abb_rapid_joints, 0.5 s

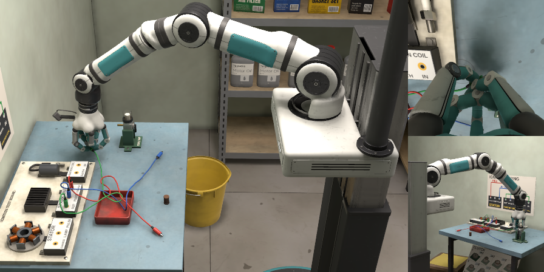R joints 16 69 60 6 48 122, 740 -178 37, 7 5 -100, -79 -61 -9, 11, tips 0 -5 136, -15 5 115, 7 16 135, -8 16 135, 21 8 89. Torso joints 808. Base. Camera 377 1340 1145, -1 -82 -57, -100 0 1
MoveAbsJ [16.3,69.1,59.7,5.5,48.0,122.2], vmax, fine, tool0;
g_MoveTo 10.8;
Set_thumb [0.0,-5.4,135.7];
Set_index [-15.4,5.3,115.1];
Set_middle [7.3,15.7,134.8];
Set_ring [-7.7,15.6,134.8];
Set_little [20.6,7.6,89.3];
Set_torso [807.7];
Set_base [0.0,0.0,0.0];

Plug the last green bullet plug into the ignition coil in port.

MoveAbsJ [17.2,63.8,71.1,2.9,40.7,150.5], vmax, fine, tool0;
g_MoveTo 0.0;
Set_thumb [0.0,10.1,121.5];
Set_index [-20.7,7.1,107.0];
Set_middle [2.6,2.6,126.3];
Set_ring [-2.6,3.2,126.2];
Set_little [19.5,6.8,92.6];
